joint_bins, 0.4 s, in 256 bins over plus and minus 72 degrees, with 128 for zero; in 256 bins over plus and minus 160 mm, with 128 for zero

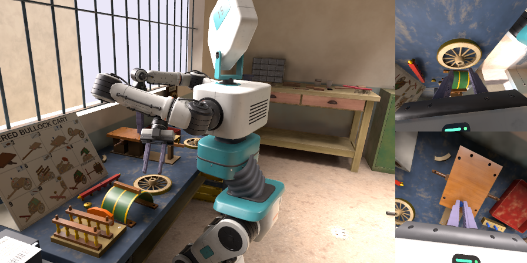R joints 99 -3 -86 64 -84 97 -140, 483 65 926, 0 0 -100, 48 -88 0, 10. L joints 108 28 -119 127 -65 103 31, 228 260 866, -35 61 -71, -87 -49 1, 46. Torso joints 275. Base. Camera -435 969 1334, 52 -80 -31, -83 -56 4

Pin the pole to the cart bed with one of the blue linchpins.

128 128 128 129 128 128 129 52 128 128 128 128 128 128 128 92 128 128 128 128
